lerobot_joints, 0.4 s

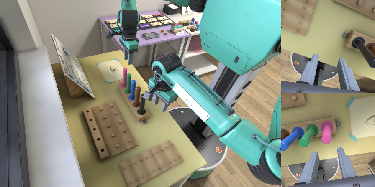R joints 81 65 -90 127 81 -86 67, 447 -285 212, 0 0 -100, -8 -100 0, 34. L joints 69 24 -78 110 77 -99 91, 472 28 197, -8 -2 -100, 13 -99 1, 36. Torso joints 662. Base. Camera 812 344 733, -41 -55 -72, -85 53 8
{"right_j1.pos": 81.0, "right_j2.pos": 64.7, "right_j3.pos": -90.1, "right_j4.pos": 127.4, "right_j5.pos": 81.4, "right_j6.pos": -85.7, "right_j7.pos": 67.4, "right_grip.pos": 31, "left_j1.pos": 68.7, "left_j2.pos": 23.7, "left_j3.pos": -77.7, "left_j4.pos": 110.3, "left_j5.pos": 77.1, "left_j6.pos": -99.0, "left_j7.pos": 91.3, "left_grip.pos": 33, "t1.pos": 662.3, "forward.pos": 0.0, "left.pos": 0.0, "turn_left.pos": 0.0}

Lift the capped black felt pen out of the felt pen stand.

{"right_j1.pos": 81.8, "right_j2.pos": 65.9, "right_j3.pos": -89.2, "right_j4.pos": 130.2, "right_j5.pos": 82.8, "right_j6.pos": -87.2, "right_j7.pos": 68.9, "right_grip.pos": 31, "left_j1.pos": 70.1, "left_j2.pos": 11.1, "left_j3.pos": -80.7, "left_j4.pos": 103.2, "left_j5.pos": 73.1, "left_j6.pos": -99.1, "left_j7.pos": 86.9, "left_grip.pos": 33, "t1.pos": 662.3, "forward.pos": 0.1, "left.pos": 0.0, "turn_left.pos": 0.0}
